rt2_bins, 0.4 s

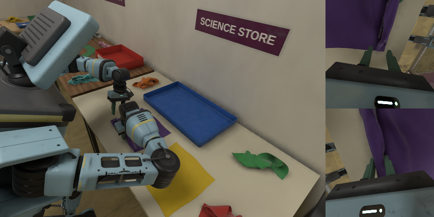R 426 -36 20, -1 27 -96, 100 -8 -3, 25. L 461 102 74, -28 -7 -96, -96 8 27, 39. Base. Camera 125 -643 714, 53 58 -62, 75 -66 2

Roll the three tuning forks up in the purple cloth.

0 129 128 132 130 145 129 211 119 114 139 112 86 133 165 128 128 128
